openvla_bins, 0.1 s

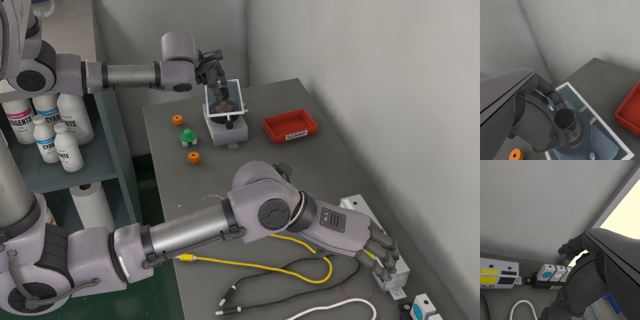R 193 156 803, 34 67 66, 92 -8 -39, 96, tips 15 -12 123, 26 105 124, 5 106 125, -16 106 122, -40 102 103. L -51 -185 1287, 36 72 60, -7 66 -75, 13, tips 13 -27 124, 22 -67 125, 5 -43 65, -12 -41 58, -27 -38 53. Base. Camera 838, -5 -75 -66

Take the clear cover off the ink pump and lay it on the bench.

128 128 128 128 128 128 255 128 128 128 128 128 128 128 128 128 128 128 128 128 128 128 132 137 116 129 146 143 0 129 128 128 128 128 128 128 128 128 128 128 128 128 127 127 128 128 128
